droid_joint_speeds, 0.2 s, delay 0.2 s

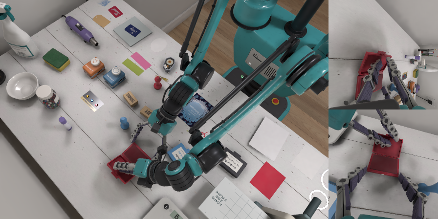R joints -8 55 156 -8 45 11, 732 -105 17, 71 0 -71, 1 -100 0, 94. L joints -9 75 121 42 64 26, 834 -103 47, 33 -66 -67, 31 -59 74, 19. Torso joints 112. Camera 888 120 916, -32 -28 -90, -70 72 3

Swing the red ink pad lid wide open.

[0.00, 0.00, 0.00, 0.00, 0.00, 0.00, 0.08, 0.03, -0.20, 0.00, 0.01, 0.02, -0.03, 0.83, 0.000]
